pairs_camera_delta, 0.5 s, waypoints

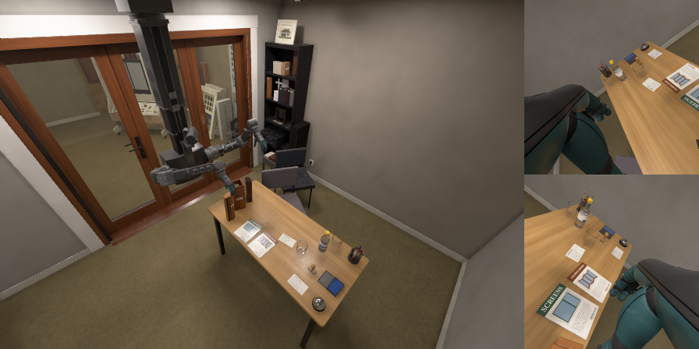R -250 124 1613, -1 79 62, 72 43 -54, 77, tips 15 1 125, 21 93 126, 4 94 125, -12 94 122. L -26 -225 1793, -1 79 62, -68 -46 57, 96, tips 15 12 123, 21 -106 124, 4 -106 125, -13 -107 122. Base. Camera 1465, 1 -79 -62

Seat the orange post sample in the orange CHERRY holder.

R: position x=-17 y=+2 z=+40 rotation rx=+0.1 ry=-0.7 rz=-0.1 grip=+1 thumb thumb_x=+0 thumb_y=-1 thumb_z=+0 index index_x=+0 index_y=+0 index_z=+0 middle middle_x=+0 middle_y=+0 middle_z=+0 ring ring_x=+0 ring_y=+0 ring_z=+0 | L: position x=+0 y=+0 z=+0
